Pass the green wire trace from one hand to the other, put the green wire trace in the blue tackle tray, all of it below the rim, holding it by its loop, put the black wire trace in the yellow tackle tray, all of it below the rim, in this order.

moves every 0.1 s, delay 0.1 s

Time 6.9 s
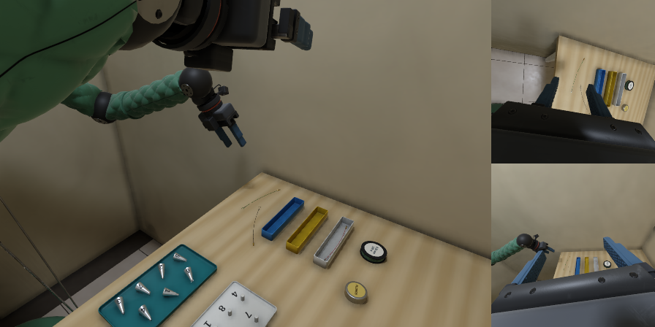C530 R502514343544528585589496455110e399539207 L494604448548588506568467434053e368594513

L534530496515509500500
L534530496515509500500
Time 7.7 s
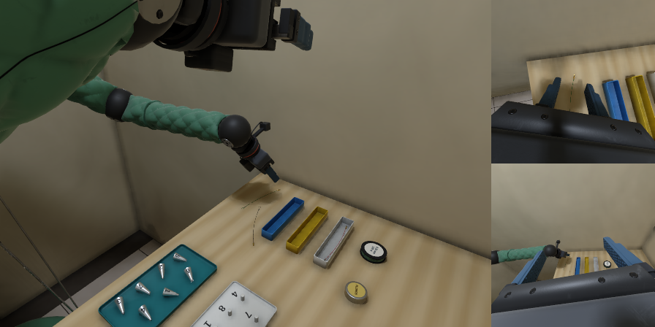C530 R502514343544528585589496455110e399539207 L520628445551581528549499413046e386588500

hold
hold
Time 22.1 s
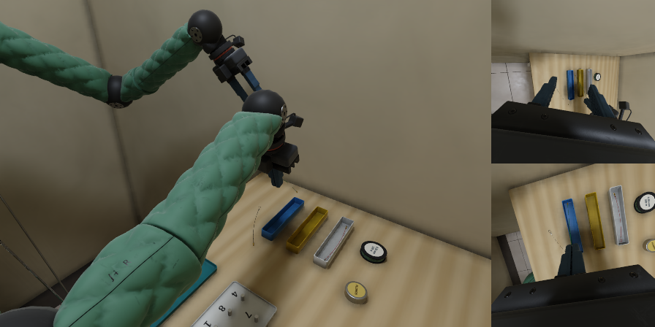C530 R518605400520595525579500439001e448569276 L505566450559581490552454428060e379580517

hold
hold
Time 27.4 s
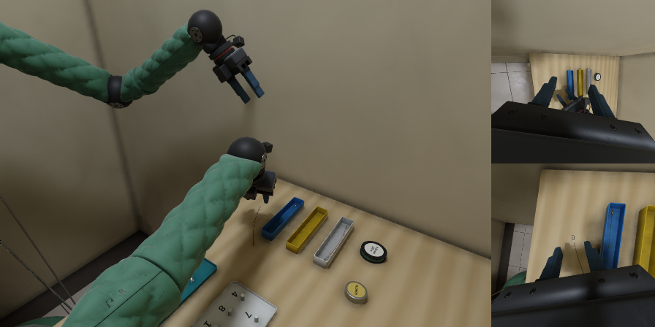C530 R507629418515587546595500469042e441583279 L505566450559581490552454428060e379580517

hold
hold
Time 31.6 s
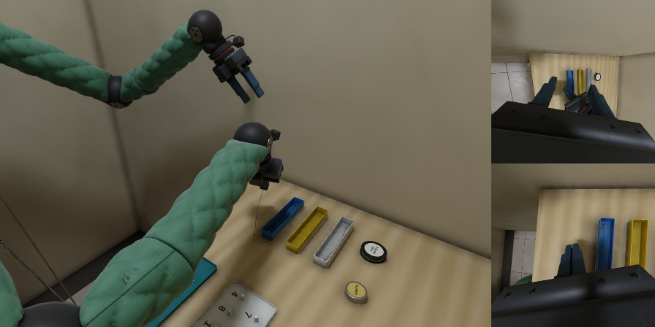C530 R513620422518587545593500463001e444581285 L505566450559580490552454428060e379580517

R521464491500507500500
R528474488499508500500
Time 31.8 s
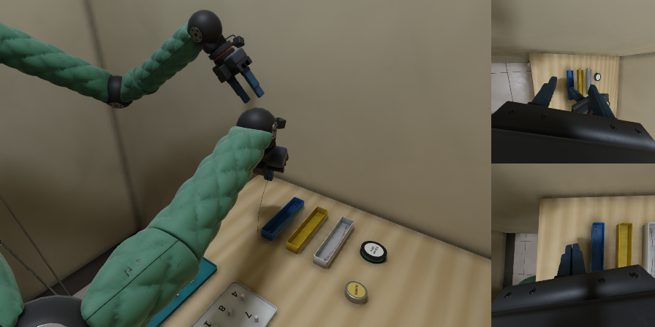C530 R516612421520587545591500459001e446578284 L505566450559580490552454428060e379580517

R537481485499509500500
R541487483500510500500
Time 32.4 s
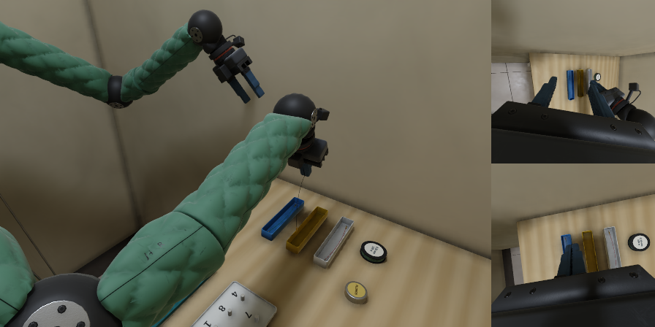C530 R538604412527587540582500443001e451571286 L505566450559581490552454428060e379580517

R511495495500503500500
hold
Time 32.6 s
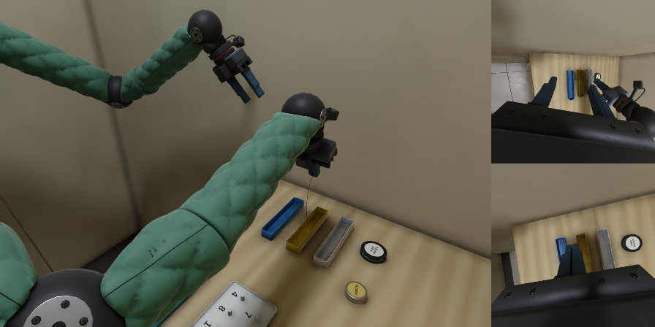C530 R544603409529587539580500440001e452570287 L505566450559581490552454428060e379580517

R499498501
hold
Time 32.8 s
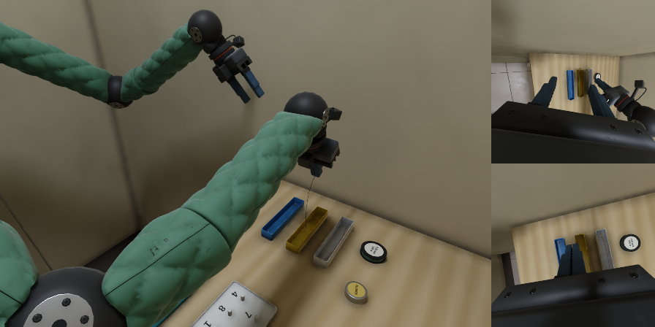C530 R544602409529587539580501440001e452569287 L505566450559581490552454428060e379580517

hold
hold
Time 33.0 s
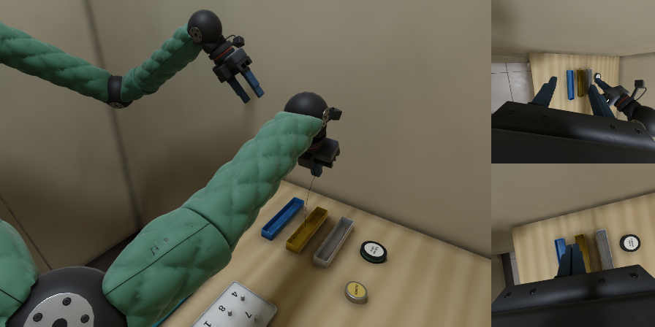C530 R544602409529587539580500440001e453569287 L505566450559581490552454428060e379580517

hold
hold
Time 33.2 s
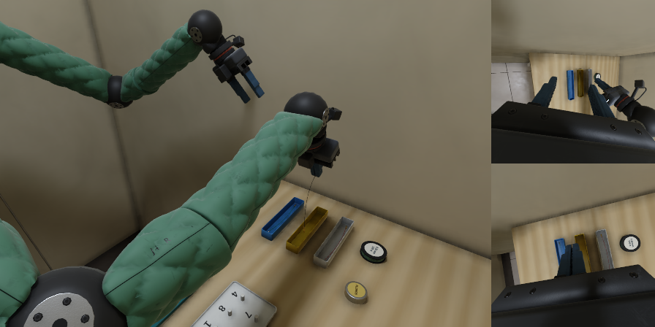C530 R544602409529587539580500440001e453569287 L505566450559581490552454428060e379580517

hold
hold
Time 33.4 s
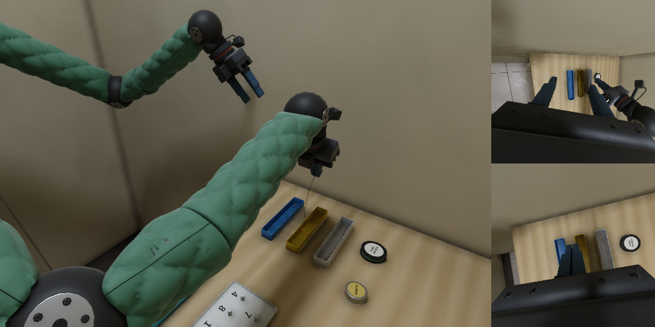C530 R544602409529587539580500440001e453569287 L505566450559581490552454428060e379580517

hold
hold
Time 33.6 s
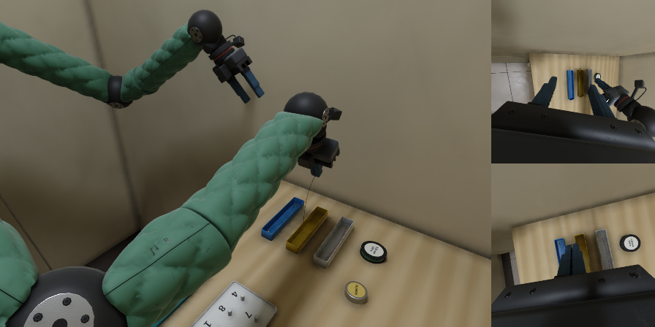C530 R544602409529587539580500440001e453569287 L505566450559581490552454428060e379580517

hold
hold
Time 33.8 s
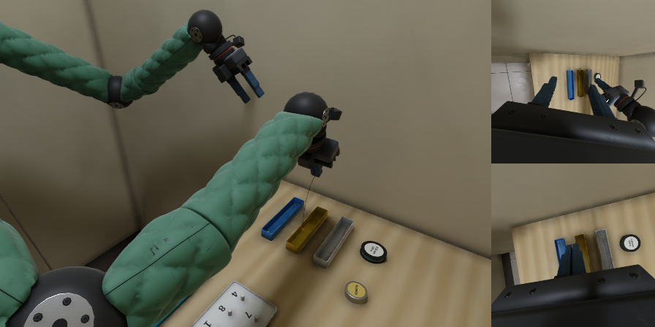C530 R544603409529587539580500440001e453569287 L505566450559581490552454428060e379580517

hold
hold
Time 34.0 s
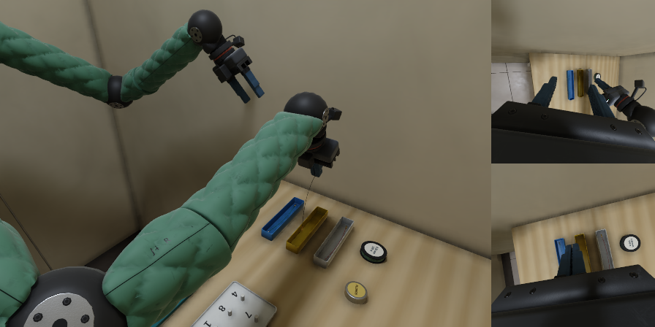C530 R544603409529587539580500440001e452569287 L505566450559581490552454428060e379580517

hold
hold
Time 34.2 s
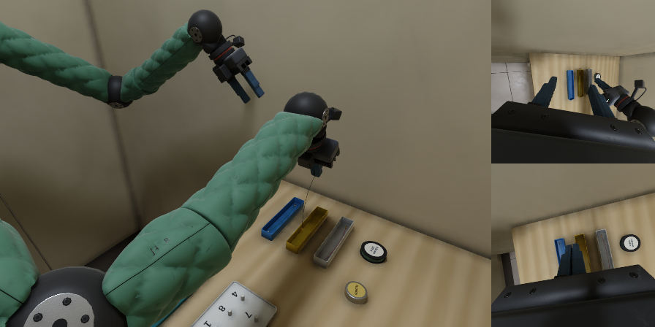C530 R544603409529587539580500440001e452569287 L505566450559581490552454428060e379580517

hold
hold
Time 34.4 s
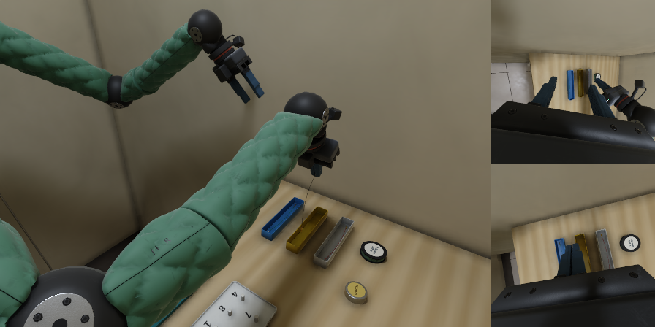C530 R544603409529587539580500440001e452569287 L505566450559581490552454428060e379580517

hold
R498506501
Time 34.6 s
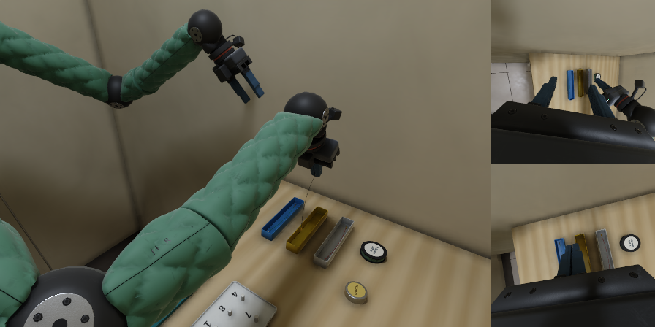C530 R544603409529587539580500440001e452569287 L505566450559581490552454428060e379580517

R498514501
R497524501
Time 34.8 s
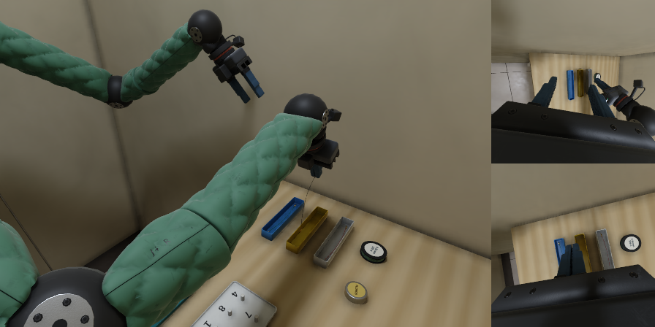C530 R544604409529587539580500440001e452570287 L505566450559580490552454428060e379580517

R499528502500501499500
R502530503
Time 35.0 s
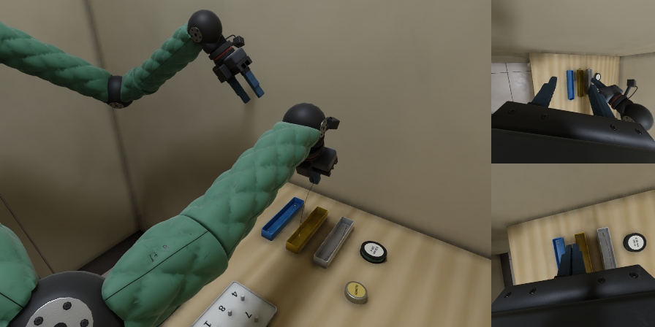C530 R544610409529588539580500440001e451571287 L505566450559581490552454428060e379580517

R506528505
R510526506
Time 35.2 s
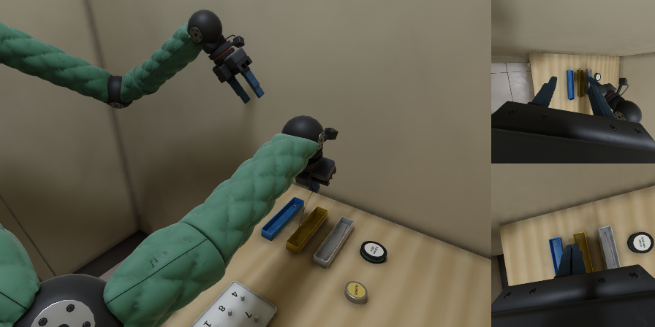C530 R545617410530587539579500439001e450574288 L505566450559581490552454428060e379580517

R512525506
R511526506
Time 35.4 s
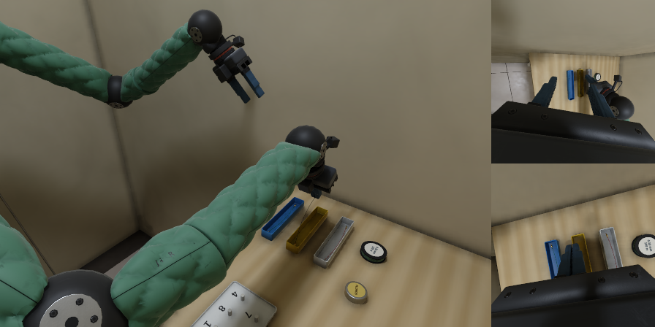C530 R547622411530587539579500439001e450576291 L505566450559581490552454428060e379580517

R509526505
R506522503
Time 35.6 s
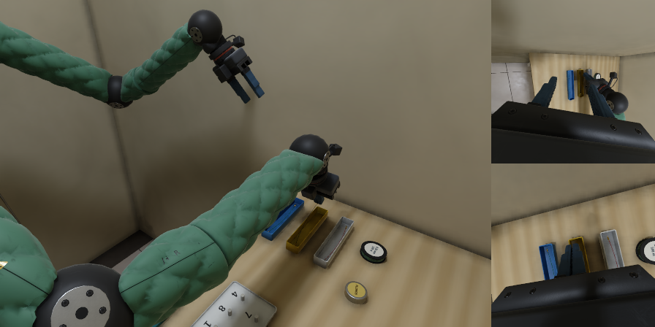C530 R550628412530587539579500439001e450577294 L505566450559581490552454428060e379580517

R502518502
R500515501
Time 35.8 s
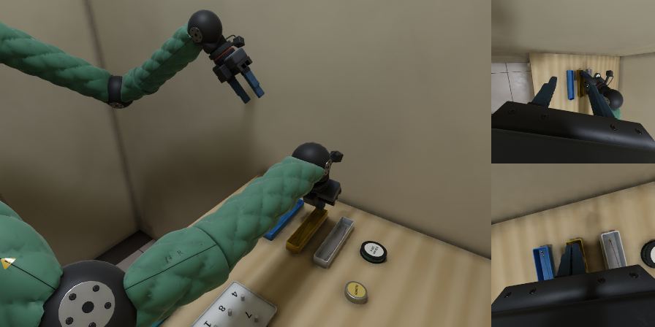C530 R551633413530587539579500439001e450578297 L505566450559581490552454428060e379580517

R499513500
R499510500
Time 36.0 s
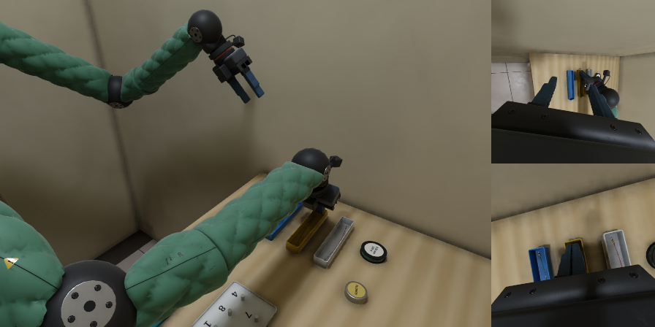C530 R551636413530587539579500439001e449579298 L505566450559580490552454428060e379580517

R499508500
R499503501
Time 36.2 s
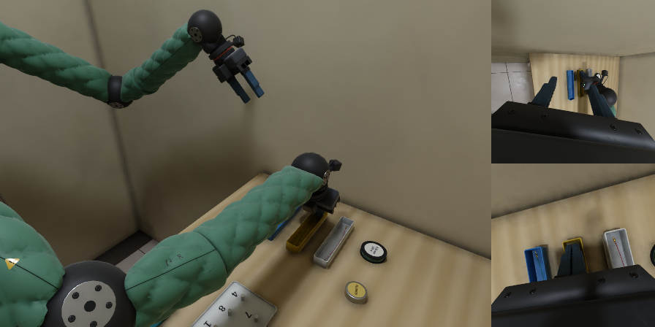C530 R551639413530587539579500439001e449580298 L505566450559580490552454428060e379580517

hold
hold
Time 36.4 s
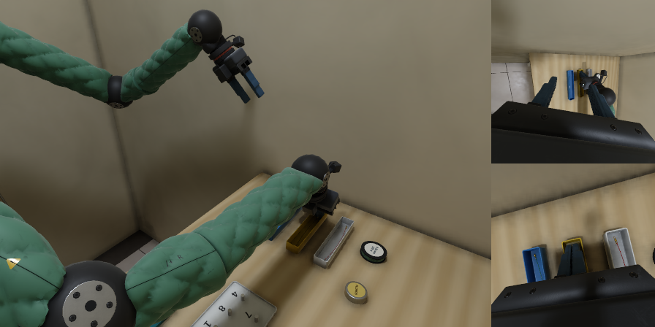C530 R552640413530587539579500439001e449581299 L505566450559581490552454428060e379580517

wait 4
R499498499
hold
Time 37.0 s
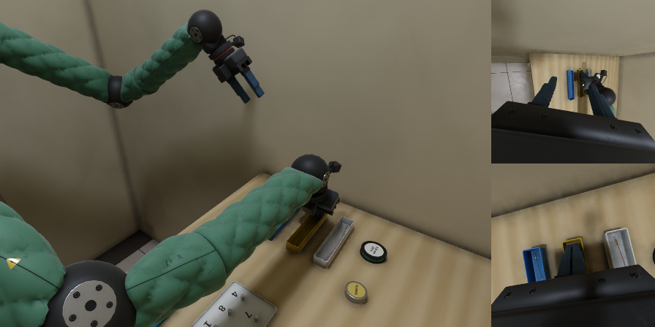C530 R552640413530587539579500439001e449581299 L505566450559580490552454428060e379580517

hold
hold
R499498501500500500510
